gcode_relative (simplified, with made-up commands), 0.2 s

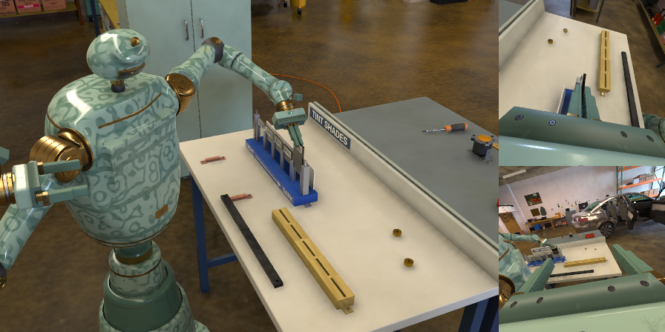R 255 -350 478, 59 81 -7, 81 -58 3, 110. L 381 466 207, 62 -49 -61, -63 -78 0, 4. Base. Camera 1016 -932 1025, -44 74 -51, 86 50 -2

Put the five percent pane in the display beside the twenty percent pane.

T2 G91 G1 X-0.7 Y-0.5 Z-24.6 A0.0 B0.0 C0.0 S0.3
